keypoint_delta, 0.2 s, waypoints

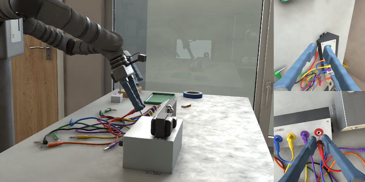R 15 279 1184, 44 89 -11, -24 0 -97, 12. L 9 250 1614, 58 66 -48, 52 -75 -41, 19. Camera 388, 0 18 98, 100 -2 0

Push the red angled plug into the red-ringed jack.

R508511498499499489505499513 L500500500500500500500500499
